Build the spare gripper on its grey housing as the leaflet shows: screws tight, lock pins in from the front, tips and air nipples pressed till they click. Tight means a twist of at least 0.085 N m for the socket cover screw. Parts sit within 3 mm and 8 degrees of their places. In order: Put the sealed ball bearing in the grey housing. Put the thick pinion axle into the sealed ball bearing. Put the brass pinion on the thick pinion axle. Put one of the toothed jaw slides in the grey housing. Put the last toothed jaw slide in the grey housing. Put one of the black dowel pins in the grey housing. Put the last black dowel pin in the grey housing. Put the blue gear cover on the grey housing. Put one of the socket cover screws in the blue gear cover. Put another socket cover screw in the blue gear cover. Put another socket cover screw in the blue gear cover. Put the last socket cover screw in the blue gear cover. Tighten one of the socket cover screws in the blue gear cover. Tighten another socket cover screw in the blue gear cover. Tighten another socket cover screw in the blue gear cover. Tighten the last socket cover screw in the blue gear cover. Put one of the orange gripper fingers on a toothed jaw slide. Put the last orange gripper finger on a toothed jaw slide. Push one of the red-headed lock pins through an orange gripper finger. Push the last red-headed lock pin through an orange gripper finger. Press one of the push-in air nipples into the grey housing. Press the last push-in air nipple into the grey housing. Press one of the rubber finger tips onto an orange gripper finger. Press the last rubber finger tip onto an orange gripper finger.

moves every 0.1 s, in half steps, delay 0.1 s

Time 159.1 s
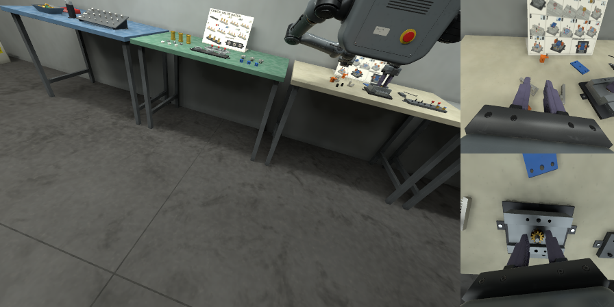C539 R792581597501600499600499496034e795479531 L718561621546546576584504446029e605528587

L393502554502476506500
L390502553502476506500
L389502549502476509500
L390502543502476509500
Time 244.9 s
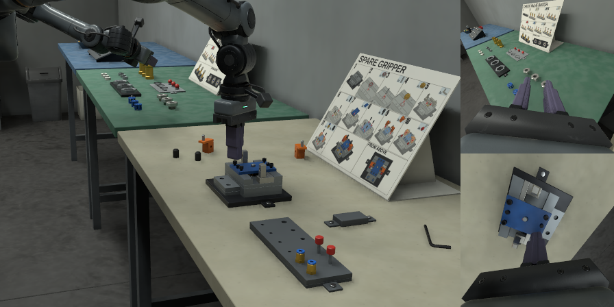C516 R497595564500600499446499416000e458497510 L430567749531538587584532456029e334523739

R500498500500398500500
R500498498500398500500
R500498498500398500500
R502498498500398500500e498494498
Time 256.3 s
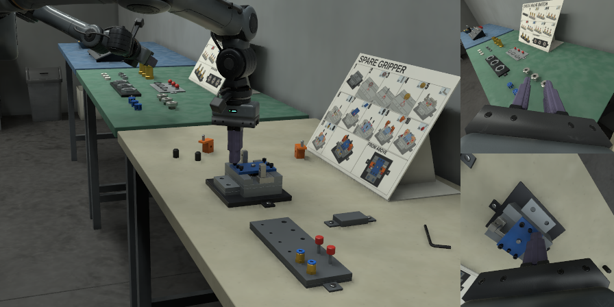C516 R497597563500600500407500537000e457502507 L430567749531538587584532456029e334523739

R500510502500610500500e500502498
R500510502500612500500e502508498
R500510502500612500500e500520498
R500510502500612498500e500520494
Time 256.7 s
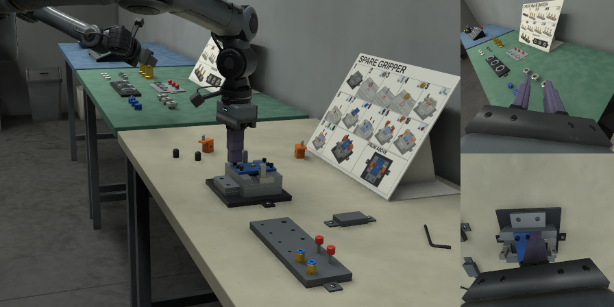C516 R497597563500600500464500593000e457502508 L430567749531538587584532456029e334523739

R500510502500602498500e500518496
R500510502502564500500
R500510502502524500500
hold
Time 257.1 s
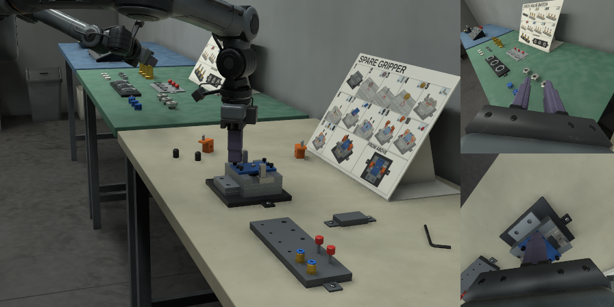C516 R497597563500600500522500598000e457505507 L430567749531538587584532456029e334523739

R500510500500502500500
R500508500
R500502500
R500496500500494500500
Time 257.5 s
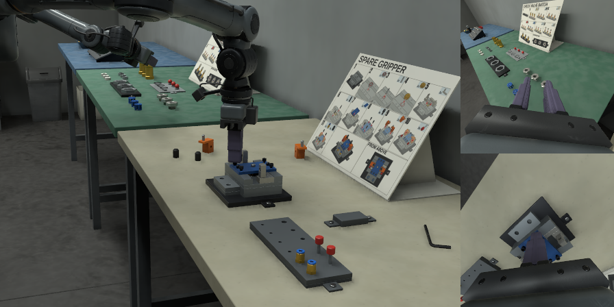C516 R497597563500600500522500597000e457505507 L430567749531538587584532456029e334523739

R500496502500456500500e502480500
R502498500500414500500e502466508
R502498500500396500500
R500500500500392500500
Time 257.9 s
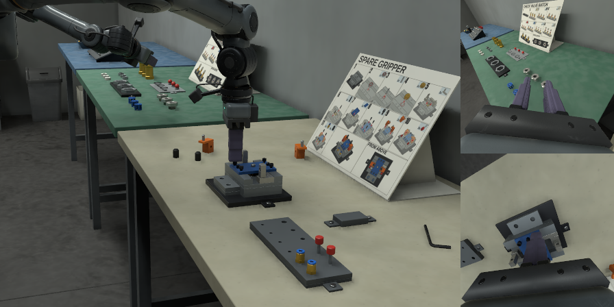C516 R498597563500600499479501598000e458501508 L430567749531538587584532456029e334522739

R498500500500392500500e500478506
R500500500500390500500
R502500500500390500500
R500500500500392500500
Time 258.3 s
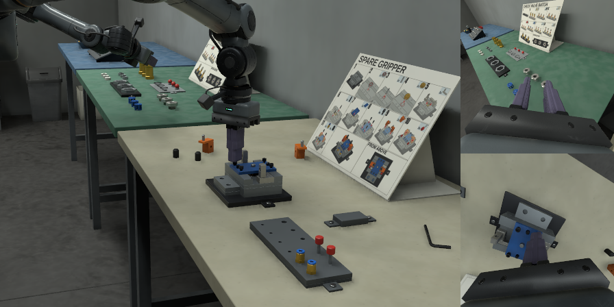C516 R497596563500600500414500551000e458497509 L430567749531538587584532456029e334523739

R500500500500392500500
R500500500500392500500
R500500500500392500500
R500500500500392500500
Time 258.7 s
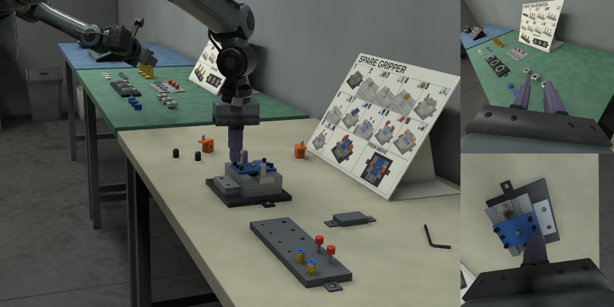C516 R497596563500600500404500471000e458494510 L430567749531538587584532456029e334523739

R500500500500390500500e500500500
R500500500500390500500
R500500498500392500500e500502500
R500500500500392500500
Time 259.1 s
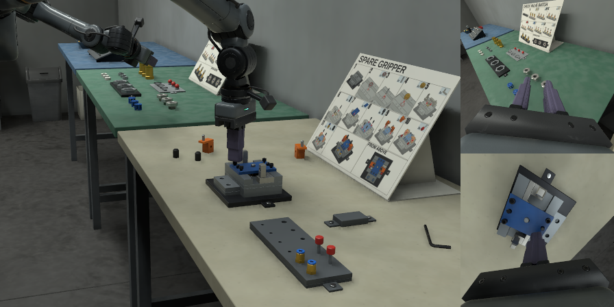C516 R498596563500600500456500410000e458493511 L430567749531538587584532456029e334523739

R500500500500392500500e500498502
R500500500500392500500e500504498
R500500500500392500500
R500500500500390500500e500504498
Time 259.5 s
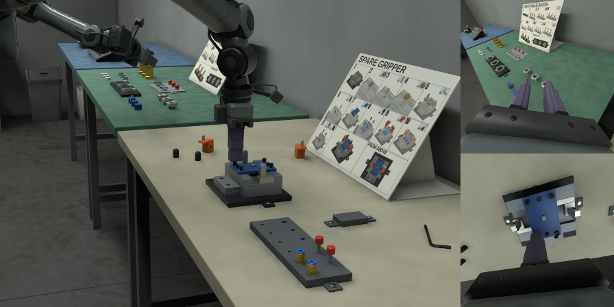C516 R498597563500600500536500407000e458493511 L430567749531538587584532456029e334523739

R500500500500392500500
R498502498500392500500e500502498
R500500500500390500500
R500500500500392500500e500500500
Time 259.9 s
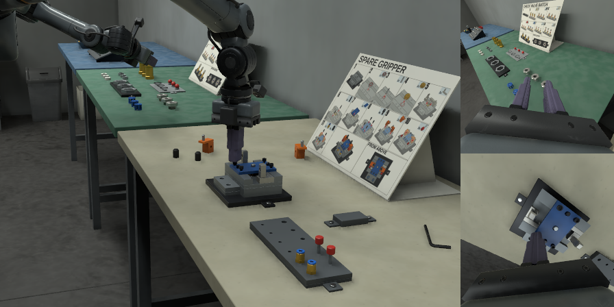C516 R497597563500600500593500463000e458493511 L430567749531538587584532456029e334523739

R500500500500392500500
R500500500500392500500
R500498502500392500500
R500502500500398500500
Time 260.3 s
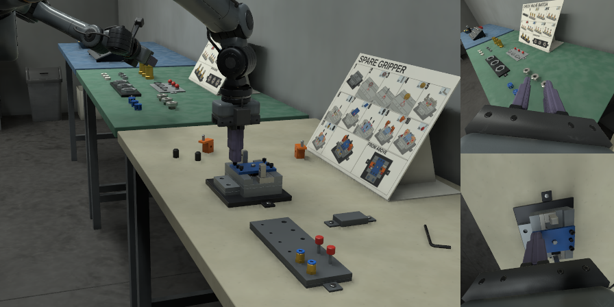C516 R497596563500600500590500544000e458492511 L430567749531538587584532456029e334523739

R500508500500436500500
R498514500500486500500
R498510500500544500500
R498512500500588500500
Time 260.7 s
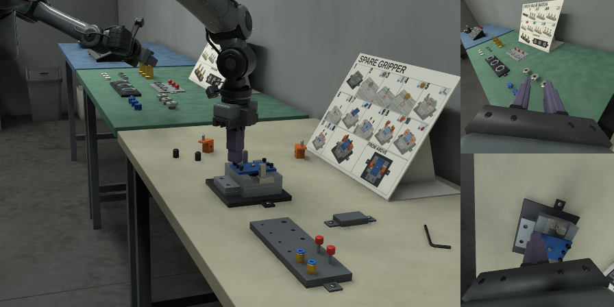C516 R497597563500600500572500570000e458490513 L430567749531538587584532456029e334523739

R498512500500606500500
R498512500500612500500
R498512500500612500500
R498512500502612500500
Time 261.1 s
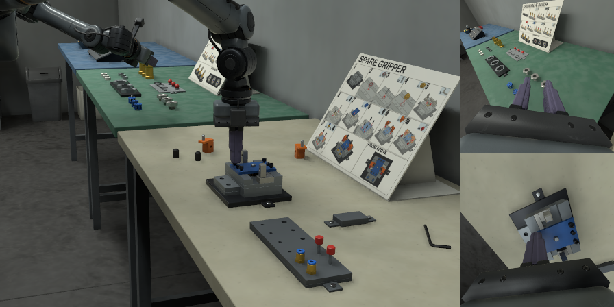C516 R498597563500600499600500499000e458494511 L430567749531538587584532456029e334523739

R498512500502612500500
R496510500500612500500e500512496
R496510502500612500500e500508498
R496510502500612500500e500516496
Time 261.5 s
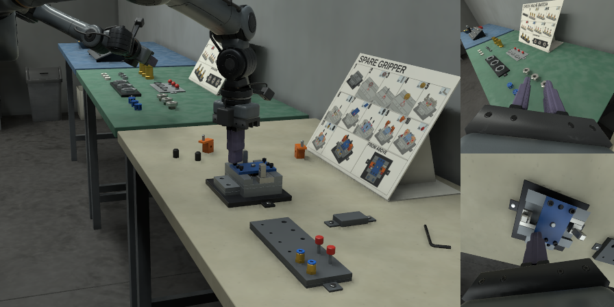C516 R498597563500600500567500426000e458498509 L430567749531538587584532456029e334523739

R496510502500610500500e500520494
R496510502500612500500
R496510502502612500500
R498510502502610500500e500506500
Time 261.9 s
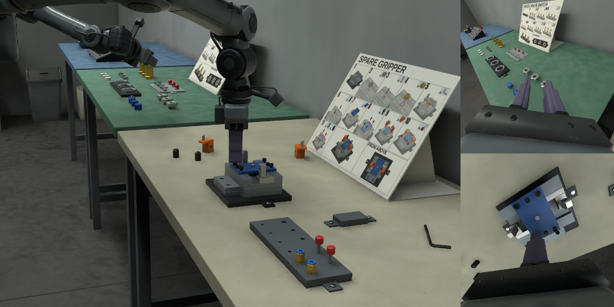C516 R498597563501600499490499400000e457501508 L430567749531538587584532456029e334523739

R498510502500610500500e502500506
R498510502500612500500e500510500
R498510504502612500500e500504500 Le500502500
R498510504502612500500e500508500
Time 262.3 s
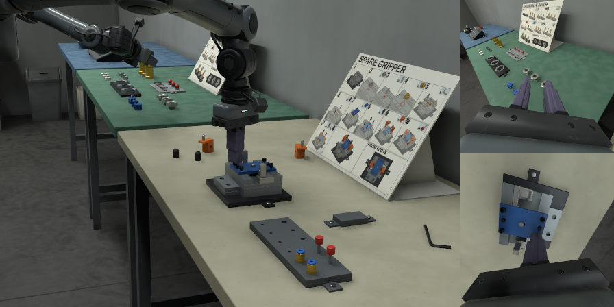C516 R497597563500600500420500440000e457502507 L430568749531538587584531456029e334523739

R498510504500612500500e502502502
R498510502500612500500e500502500
R498510502500612500500e500508498
R500510502500610500500e502504504
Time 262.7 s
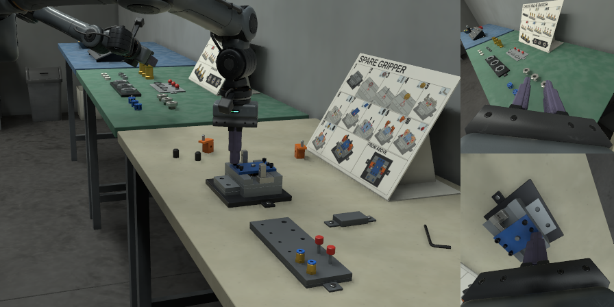C516 R497597563500600500402500518000e457502508 L430568749531538587584532456029e334523739

R500510502500610500500e502502502
R500510502500612500500e500506496
R500510502502612498500e498504498
R500510502500612498500e500506500 Le500498500
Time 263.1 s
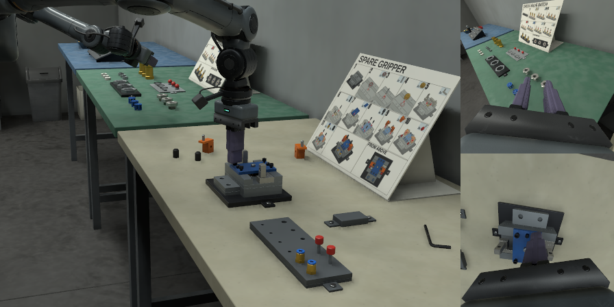C516 R497597563500600500446500584000e457502508 L430567749531538587584532456029e334523739

R500510502500612500500e502514496
R500510502500604500500e502518496
R500510500500566500500e502514494
hold
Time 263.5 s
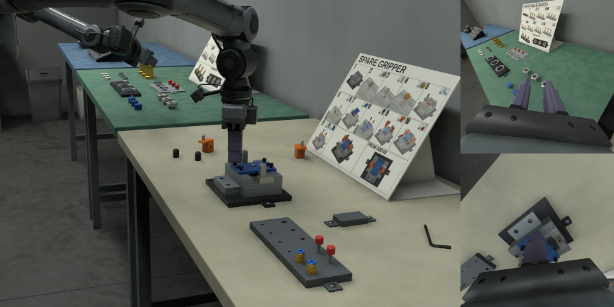C516 R497597563500600499519501598000e457504507 L430567749531538587584532456029e334523739

hold
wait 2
R500502500
R500496500500494500500
R500496500500456500500
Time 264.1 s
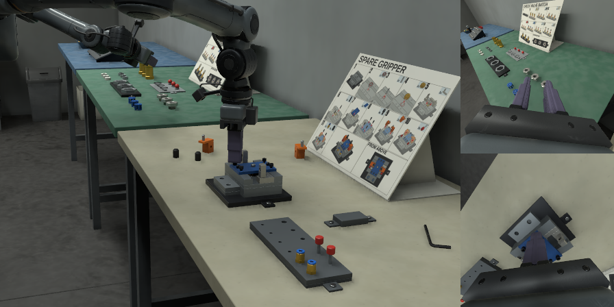C516 R497597563500600500523500597000e457504507 L430567749531538587584532456029e334523739

R502498498500414500500
R502500500500396500500e500480500
R500498502500392500500
R500498500500390500500
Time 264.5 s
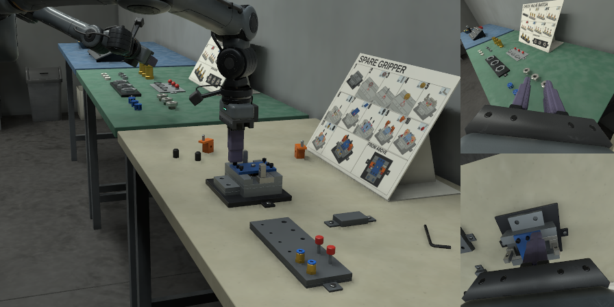C516 R498597563500600500461500592000e457502508 L430567749531538587584532456029e334523739

R500500500500392500500e500482502
R500500500500392500500
R500500500500392500500
R500502500500392500500e500482506
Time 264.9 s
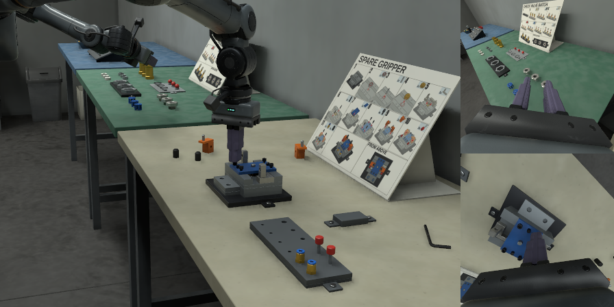C516 R497597563500600500406500533000e458498509 L430567749531538587584532456029e334523739

R500500500500390500500
R500500500500390500500e500476510
R500500500500392500500e500486506
R500500500500392500500
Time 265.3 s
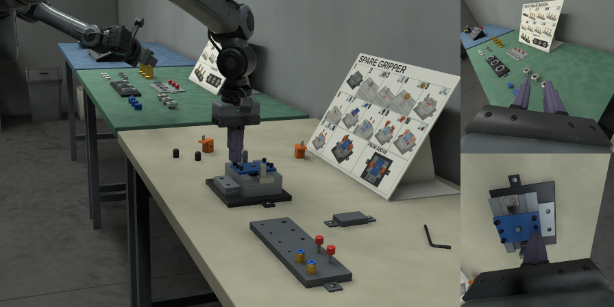C516 R498597563500600500412500453000e458494510 L430567749531538587584532456029e334523739

R500500500500392500500e500498500
R500500500500390500500e500504498
R500500500500390500500
R500500500500392500500e500502498
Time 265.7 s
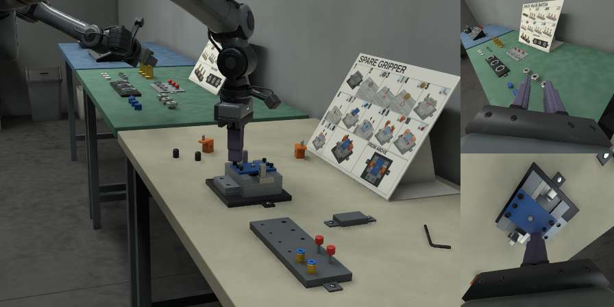C516 R497597563500600500475500403000e458493511 L430567749531538587584532456029e334523739

R500500500500400500500
R498510498500438500500
R498514500500486500500
R498512500500542500500
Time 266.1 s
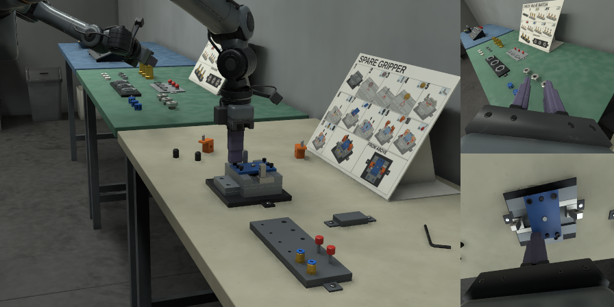C516 R497597563500600500532500405000e458493511 L430567749531538587584532456029e334523739

R498512500500586500500
R498512500500606500500
R498512500500612500500
R498512500500612500500e500520494
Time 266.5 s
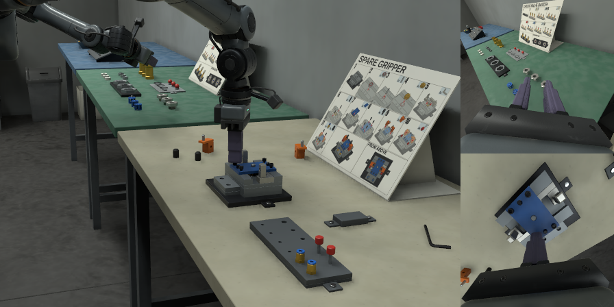C516 R498597563500600500471500404000e458497509 L430567749531538587584532456029e334523739

R498512500500612500500e500508498
R498512502500612500500
R498510502500612500500
R498510502500612500500
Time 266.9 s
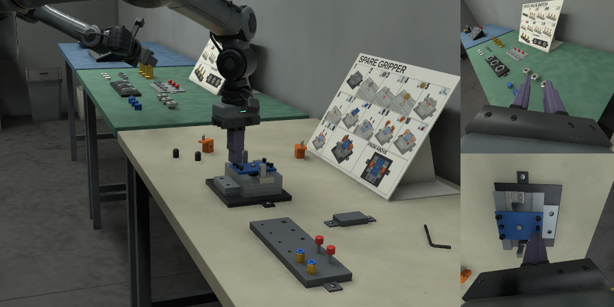C516 R498597563500600500410500457000e458499509 L430567749531538587584532456029e334523739

R498510502500612500500e500522496
R498510502502610500500e500504498
R498510502502610500500e500498498
R498510502500612500500e500510502
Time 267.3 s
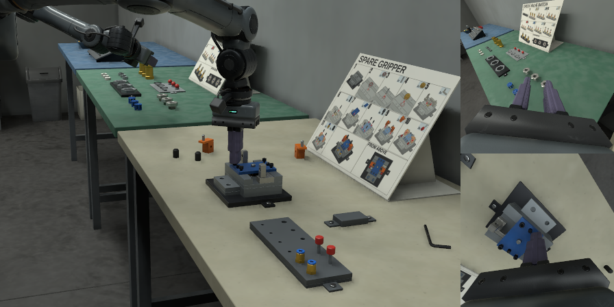C516 R498597563500600500407500537000e457502508 L430567749531538587584532456029e334523739

R498510502500612500500e500508500
R498510502500612500500e502504498
R498510502500610500500e500510500 Le500498500
R498510502500610500500e500516498
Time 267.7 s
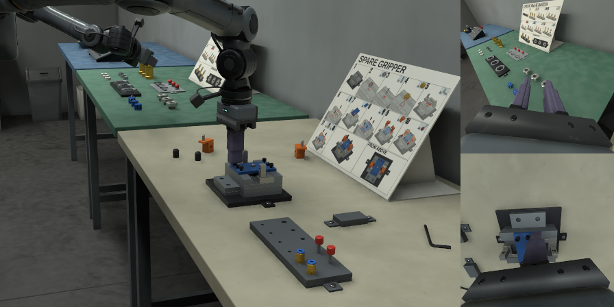C516 R497597563500600499465501594000e457502508 L430567749531538587584532456029e334523739

R498510502502604500500e498520494
R498510502502566500500
R498510502500524500500
R498510502500506500500
